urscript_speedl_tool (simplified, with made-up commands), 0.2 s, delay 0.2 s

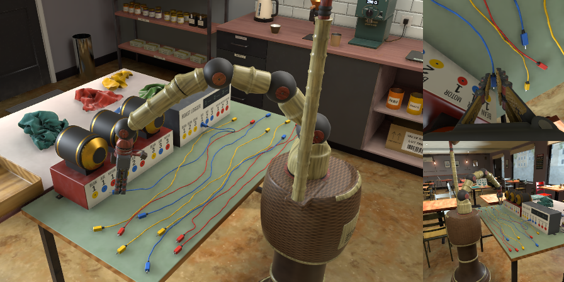R -361 1045 1360, -17 98 -4, 23 0 -97, 13. Base. Camera 1135, 1 51 86, 100 -1 0

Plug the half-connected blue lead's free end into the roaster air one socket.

speedl(in_tool([-0.015, 0.001, -0.007, 0.14, -0.01, 0.71]), a=5)
rq_move(255)
set_base([0.000, 0.000, 0.00])
